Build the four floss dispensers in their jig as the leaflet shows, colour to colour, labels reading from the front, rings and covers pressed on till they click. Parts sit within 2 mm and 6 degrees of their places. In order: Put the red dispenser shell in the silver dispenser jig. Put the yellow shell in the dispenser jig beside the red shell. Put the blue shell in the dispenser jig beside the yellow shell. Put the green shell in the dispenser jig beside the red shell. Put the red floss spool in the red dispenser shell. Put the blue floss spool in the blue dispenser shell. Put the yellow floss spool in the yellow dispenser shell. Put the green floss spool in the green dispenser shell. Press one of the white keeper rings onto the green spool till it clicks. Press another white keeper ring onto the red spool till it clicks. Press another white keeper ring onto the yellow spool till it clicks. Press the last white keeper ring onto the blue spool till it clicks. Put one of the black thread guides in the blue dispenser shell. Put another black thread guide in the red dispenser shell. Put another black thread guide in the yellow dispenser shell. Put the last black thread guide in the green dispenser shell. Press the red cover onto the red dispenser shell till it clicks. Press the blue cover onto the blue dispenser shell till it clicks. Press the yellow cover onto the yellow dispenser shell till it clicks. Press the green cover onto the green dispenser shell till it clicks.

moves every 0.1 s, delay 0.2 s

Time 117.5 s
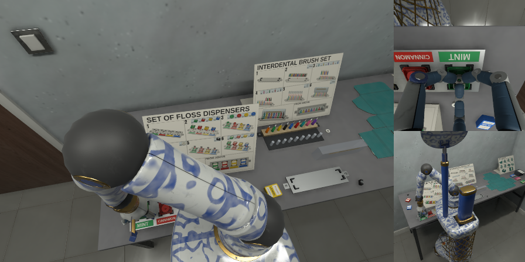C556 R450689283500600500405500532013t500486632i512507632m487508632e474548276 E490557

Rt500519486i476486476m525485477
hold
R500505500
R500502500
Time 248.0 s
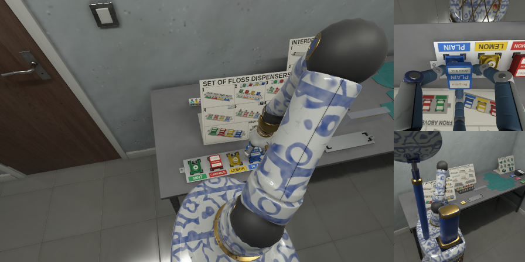C556 R562679343499600500406499533052t500466646i530517646m471517646e555540311 E490557

R500504500
R500501500500500499500
hold
hold
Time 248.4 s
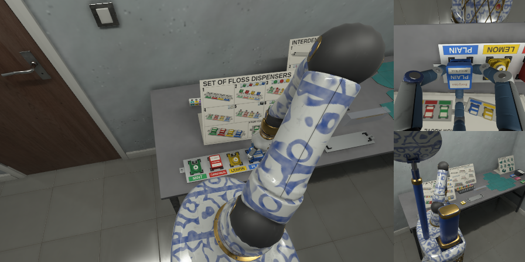C556 R564682343499600500406499533052t500466646i530517646m471517646e558543314 E490557

R495503503497500495500
R491507505494500490500
R493508505495500492500
R498507501
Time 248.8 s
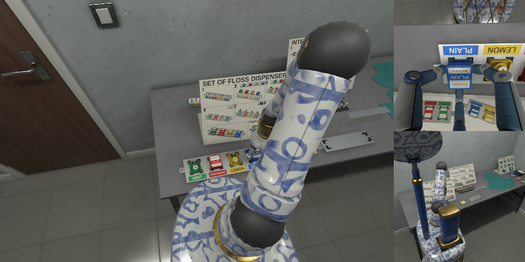C556 R563683343504600497406505533052t500466646i530517646m471517646e554544317 E490557

R503504498
R503502497501500501500
R503503497504500505500
R504503498506500509500
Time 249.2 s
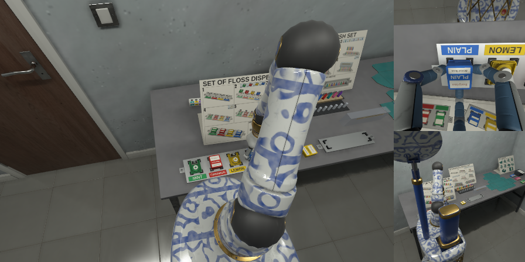C556 R563686343509599494406510533052t500466646i530517646m471517646e547546322 E490557

R503502499504500507500i490493497m509494497
R500500500
hold
hold
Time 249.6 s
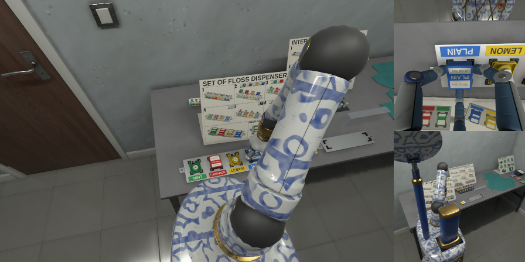C556 R564687343500600500406500533052t500466646i530517646m471517647e557546319 E490557

R500500500
hold
Rt500512496i485490495m513491495
R500502500t500522491i473483487m526484487
R500504500t500533484i461476475m538477476
